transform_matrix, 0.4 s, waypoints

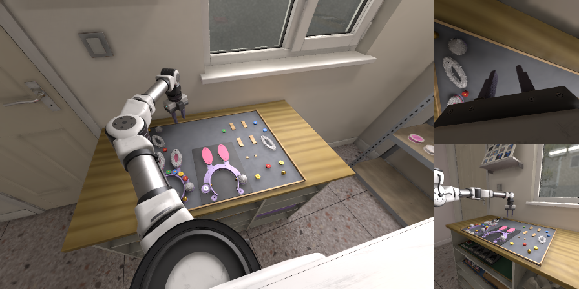R 918 3 69, 0 0 -100, 53 -85 0, 41. Base. Camera 245 -20 598, 63 -17 -75, -26 -96 0
matrix: 0.849 0.529 -0.002 0.918 0.529 -0.849 0.004 0.003 0.001 -0.005 -1.000 0.069; gripper: 0.041
base: 0.000 0.000 0.000

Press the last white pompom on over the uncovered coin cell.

matrix: 0.849 0.529 -0.002 0.918 0.529 -0.849 0.005 0.002 0.001 -0.005 -1.000 0.069
base: 0.005 0.066 0.001
